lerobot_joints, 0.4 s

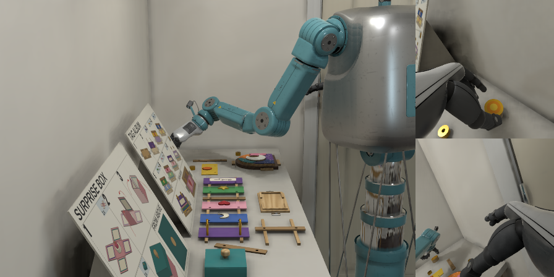R joints -12 12 -31 135 26 -35 44, 332 40 228, 11 93 -35, 97 -3 24, 96, tips 15 -12 123, 21 106 124, 4 106 125. L joints 21 18 11 77 -36 -85 127, 459 576 55, 45 39 -80, 63 -78 -3, 36, tips 15 -12 125, 15 -82 125, 6 -44 75. Torso joints 361. Base. Camera -1290 1220 552, 88 -40 -24, -42 -91 -2
{"right_j1.pos": -11.6, "right_j2.pos": 11.8, "right_j3.pos": -30.6, "right_j4.pos": 134.7, "right_j5.pos": 26.2, "right_j6.pos": -34.9, "right_j7.pos": 43.6, "right_grip.pos": 100, "right_thumb_x.pos": 15.0, "right_thumb_y.pos": -12.0, "right_thumb_z.pos": 123.1, "right_index_x.pos": 21.2, "right_index_y.pos": 105.6, "right_index_z.pos": 124.2, "right_middle_x.pos": 4.0, "right_middle_y.pos": 106.3, "right_middle_z.pos": 125.3, "left_j1.pos": 21.0, "left_j2.pos": 17.8, "left_j3.pos": 10.7, "left_j4.pos": 77.5, "left_j5.pos": -36.1, "left_j6.pos": -84.6, "left_j7.pos": 126.7, "left_grip.pos": 37, "left_thumb_x.pos": 14.8, "left_thumb_y.pos": -12.1, "left_thumb_z.pos": 124.6, "left_index_x.pos": 14.9, "left_index_y.pos": -81.7, "left_index_z.pos": 125.5, "left_middle_x.pos": 6.1, "left_middle_y.pos": -43.7, "left_middle_z.pos": 74.8, "t1.pos": 361.3, "forward.pos": 0.0, "left.pos": 0.0, "turn_left.pos": 0.0}

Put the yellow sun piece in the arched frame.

{"right_j1.pos": -11.7, "right_j2.pos": 11.8, "right_j3.pos": -30.6, "right_j4.pos": 134.7, "right_j5.pos": 26.2, "right_j6.pos": -34.9, "right_j7.pos": 43.6, "right_grip.pos": 100, "right_thumb_x.pos": 15.0, "right_thumb_y.pos": -12.0, "right_thumb_z.pos": 123.1, "right_index_x.pos": 21.2, "right_index_y.pos": 105.6, "right_index_z.pos": 124.3, "right_middle_x.pos": 4.0, "right_middle_y.pos": 106.3, "right_middle_z.pos": 125.3, "left_j1.pos": 23.6, "left_j2.pos": 18.1, "left_j3.pos": 10.3, "left_j4.pos": 68.5, "left_j5.pos": -36.9, "left_j6.pos": -79.0, "left_j7.pos": 130.3, "left_grip.pos": 37, "left_thumb_x.pos": 14.9, "left_thumb_y.pos": -12.6, "left_thumb_z.pos": 124.6, "left_index_x.pos": 14.9, "left_index_y.pos": -81.9, "left_index_z.pos": 125.5, "left_middle_x.pos": 6.1, "left_middle_y.pos": -43.7, "left_middle_z.pos": 73.8, "t1.pos": 361.3, "forward.pos": -0.2, "left.pos": 0.0, "turn_left.pos": 0.0}
